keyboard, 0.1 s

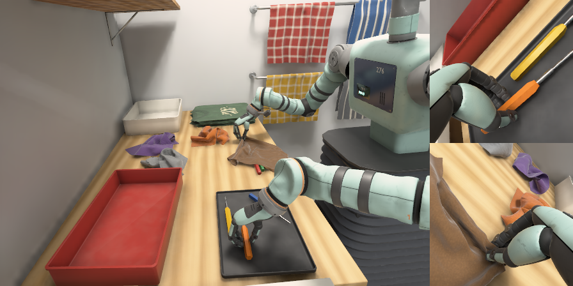R 96 453 1000, 0 100 -6, -100 0 -2, 0, tips 14 32 106, 18 44 106, 6 44 106. L 51 459 431, 0 100 0, 100 0 5, 11, tips 13 -27 104, 18 -50 106, 4 -52 105. Base. Camera 1258, -2 43 90, 100 5 0

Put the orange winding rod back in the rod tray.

L> x11
